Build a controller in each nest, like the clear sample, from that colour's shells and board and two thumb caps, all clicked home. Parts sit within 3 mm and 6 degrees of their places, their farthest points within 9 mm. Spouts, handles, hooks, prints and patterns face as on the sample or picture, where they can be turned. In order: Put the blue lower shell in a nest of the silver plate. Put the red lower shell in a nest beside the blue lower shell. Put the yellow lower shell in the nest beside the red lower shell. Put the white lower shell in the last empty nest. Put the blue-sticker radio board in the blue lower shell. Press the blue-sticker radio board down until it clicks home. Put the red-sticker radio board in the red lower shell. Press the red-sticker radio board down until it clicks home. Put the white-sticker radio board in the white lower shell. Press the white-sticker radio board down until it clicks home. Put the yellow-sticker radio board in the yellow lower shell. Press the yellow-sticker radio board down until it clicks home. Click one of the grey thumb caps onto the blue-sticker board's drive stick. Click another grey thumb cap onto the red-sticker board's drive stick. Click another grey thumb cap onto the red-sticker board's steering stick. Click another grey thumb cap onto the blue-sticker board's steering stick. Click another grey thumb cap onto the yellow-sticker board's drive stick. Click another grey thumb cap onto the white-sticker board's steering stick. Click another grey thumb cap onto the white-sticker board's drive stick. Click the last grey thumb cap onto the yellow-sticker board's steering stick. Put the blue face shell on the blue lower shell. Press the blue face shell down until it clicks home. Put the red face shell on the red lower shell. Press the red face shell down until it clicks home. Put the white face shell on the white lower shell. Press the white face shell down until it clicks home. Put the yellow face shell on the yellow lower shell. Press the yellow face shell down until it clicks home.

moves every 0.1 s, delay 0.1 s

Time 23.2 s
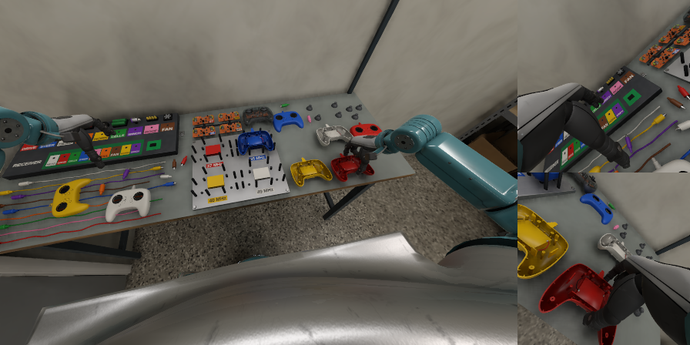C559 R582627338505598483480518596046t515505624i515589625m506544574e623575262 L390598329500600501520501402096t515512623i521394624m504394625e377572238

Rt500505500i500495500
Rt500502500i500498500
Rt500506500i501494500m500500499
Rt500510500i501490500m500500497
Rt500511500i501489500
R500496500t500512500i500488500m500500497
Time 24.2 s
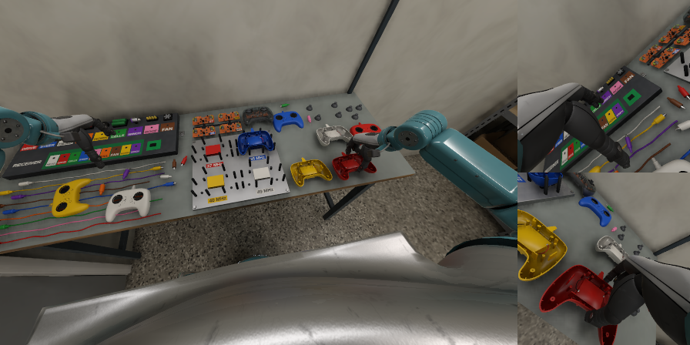C559 R582621338505598483480518596040t515508625i515583626m506544568e625571263 L390598329500600501520501402096t515512623i521394624m504394625e377572238

R481469503501500500500t501511499i501490499m500500497
R467478505501501500500
R455487506501501501500m500500497
R448493507502500501500
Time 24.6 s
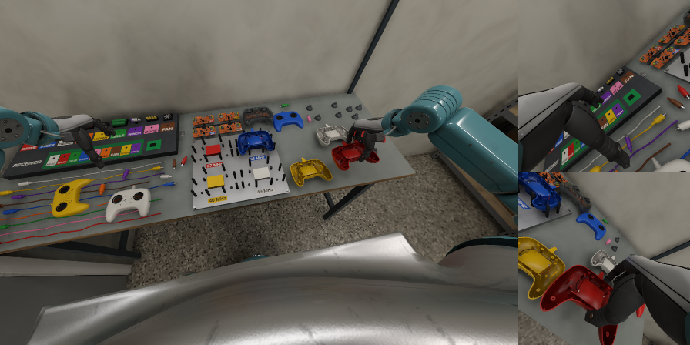C559 R572609340505599484481517597039t515509624i515583625m506544565e621574273 L390598329500600500520501402096t515512623i521394624m504394625e377572238

R446496507502500501500
R446497508502501501500m500501499
R446498508502501501500
R446498507503500501500
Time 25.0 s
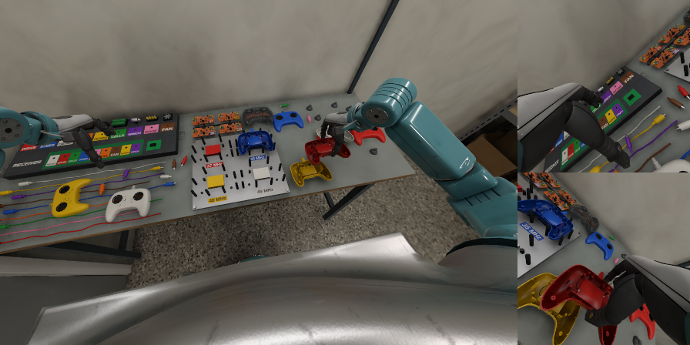C559 R549607343503599487482514597040t515509624i515583625m506544563e604584286 L390598329500600500520500402096t515512623i521394624m504394625e377572238

R446498507503500501500
R447498507503501501500
R447498507
R446499507502501500500
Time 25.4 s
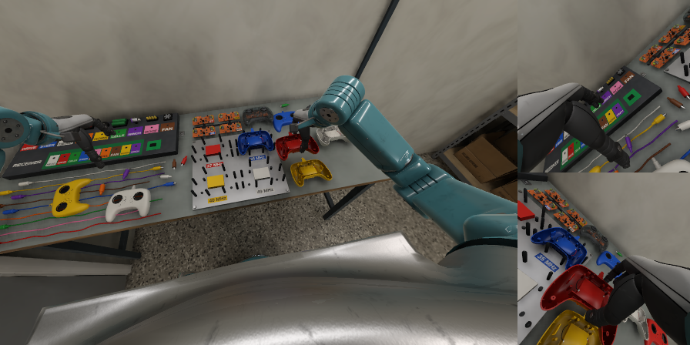C559 R526607345502600490482510598040t515509624i515583625m506545563e584588296 L390598329500600500520500402096t515512623i521394624m504394625e377572238

R446499507503501501500
R446498507503500501500
R447498507503500501500
R446498507503501501500e459488515
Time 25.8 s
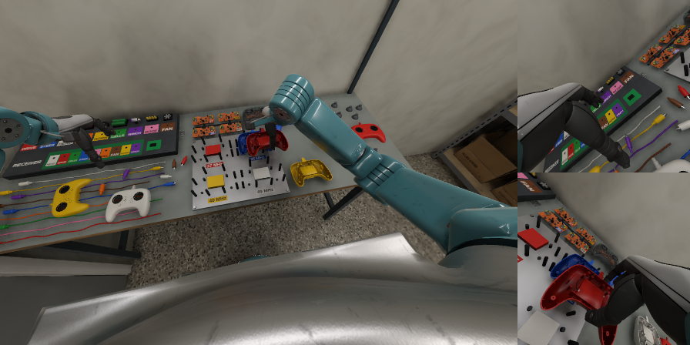C559 R502606348502600494483507598040t515509624i515583625m506545563e564588302 L390598329500600500520500402096t515512623i521394624m504394625e377572238

R446498507503501501500e464478519
R447498508e464476517
R447499507502500501500e458480509
R449502506502500501500e457484502
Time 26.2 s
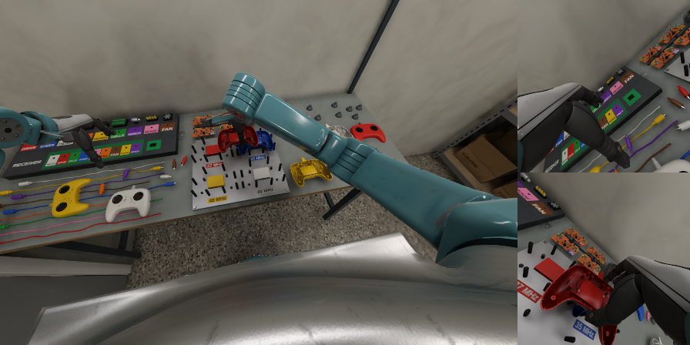C559 R482605351501600497484503599040t515509624i515583625m506545563e552581308 L390598329500600500520501402096t515512623i521394624m504394625e377572238

R452506506502500501500e461480502
R463511505502500501500e473479504 L500500500
R479514504e487486504
R492513502e496494502
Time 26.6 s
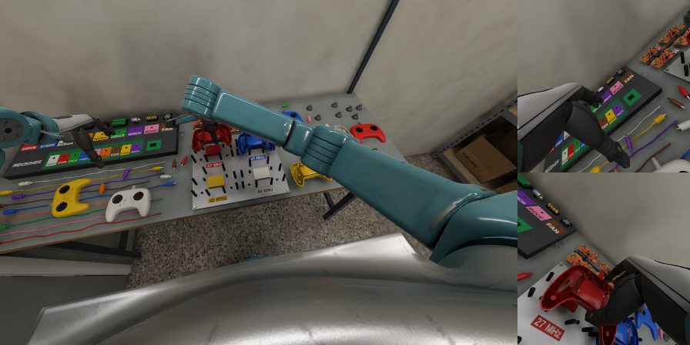C559 R461608354501600500485500599040t515509624i515583625m506545563e535571309 L390598329500600501520501402096t515512623i521394624m504394625e377572238

R498507501e500499501
R500502500500500501500e501500501
hold
hold
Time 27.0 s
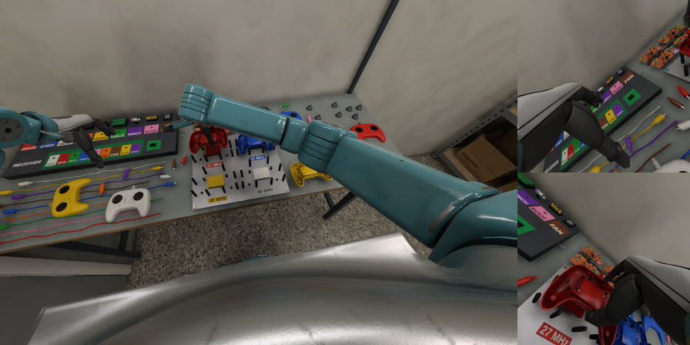C559 R460611354500600500485500599040t515509624i515583625m506545563e535571309 L390598329500600500520500402096t515512623i521394624m504394625e377572238

R500504499500500502500
R500508498500500503500e507503501
R501514499500500503500e508501503
R501518500e506499503
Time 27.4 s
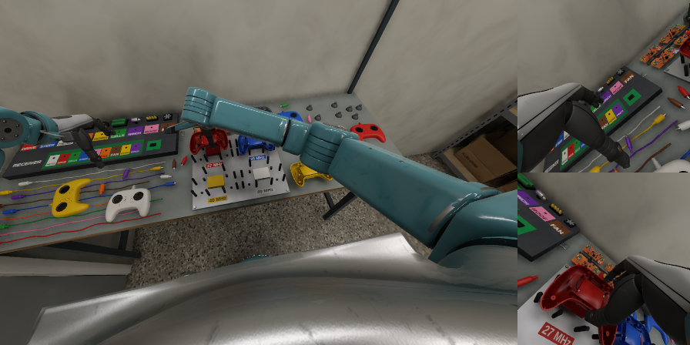C559 R460613353498600500485500599040t515509624i515583625m506545563e536571309 L390598329500600501520501402096t515512623i521394624m504394625e377572238

R501519500499500501500e503497502
R500517499e501496502
R500513500e500496502
R500509500e500498502
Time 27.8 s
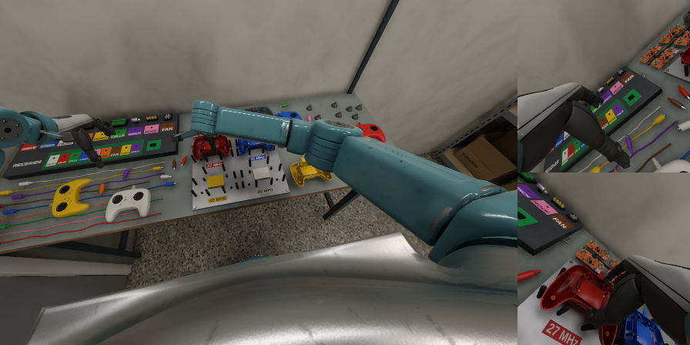C559 R460620353496600499485500599040t515509624i515583625m506545563e537571310 L390598329500600501520501402096t515512623i521394624m504394625e377572238

Re500499501
hold
hold
R500501500
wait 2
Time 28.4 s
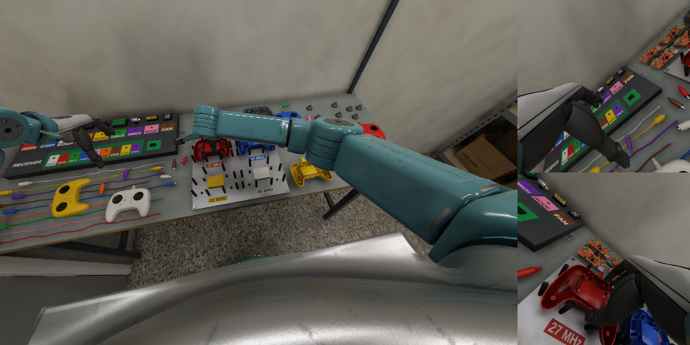C559 R460623353496600499485500599042t515508624i515585625m506545563e537570311 L390598329500600501520501402096t515512623i521394624m504394625e377572238

Rt500505500i500495500
Rt500500501i500499500
Rt500499500i500501500
Rt500499500i500502500
Rt500498500i500502500
Rt500497500i500502500
Rt500492500i500508500m500499504
Ri500509500m500499507
Rm500498507
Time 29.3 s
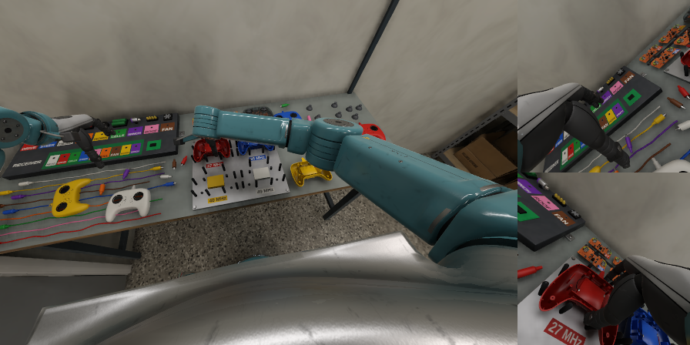C559 R460623353496600499485500599050t515502625i515590625m506544565e537570311 L390598329500600501520501402096t515512623i521394624m504394625e377572238

Rm500500506
Rm500500504
Rm500501503
R500499500
